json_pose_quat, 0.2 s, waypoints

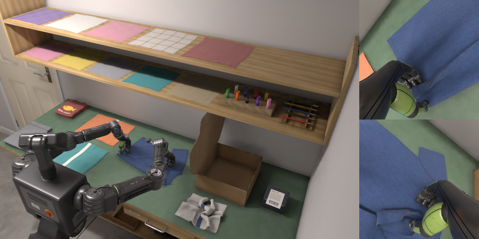R 644 -215 28, -27 5 -96, 94 -20 -27, 38, tips 15 21 124, 21 74 126, 4 74 125, -13 74 122, -28 76 109. L 634 88 28, -34 7 -94, -92 21 35, 38, tips 15 -20 124, 21 -74 125, 4 -74 125, -12 -74 121, -28 -75 109. Base. Camera -563 -939 1384, 73 37 -58, 46 -89 0
{"right": {"position": [0.644, -0.215, 0.028], "rotation": [0.104, -0.769, -0.624, 0.089], "gripper": 0.038, "thumb": [0.015, 0.021, 0.124], "index": [0.021, 0.074, 0.126], "middle": [0.004, 0.074, 0.125], "ring": [-0.013, 0.074, 0.122], "little": [-0.028, 0.076, 0.109]}, "left": {"position": [0.634, 0.088, 0.028], "rotation": [0.114, 0.616, -0.768, -0.134], "gripper": 0.038, "thumb": [0.015, -0.020, 0.124], "index": [0.021, -0.074, 0.125], "middle": [0.004, -0.074, 0.125], "ring": [-0.012, -0.074, 0.121], "little": [-0.028, -0.075, 0.109]}, "base": [0.000, 0.000, 0.000]}

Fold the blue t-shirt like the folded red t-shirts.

{"right": {"position": [0.645, -0.216, 0.028], "index": [0.021, 0.074, 0.125]}, "left": {"position": [0.635, 0.088, 0.028], "thumb": [0.014, -0.019, 0.124], "little": [-0.028, -0.076, 0.109]}}
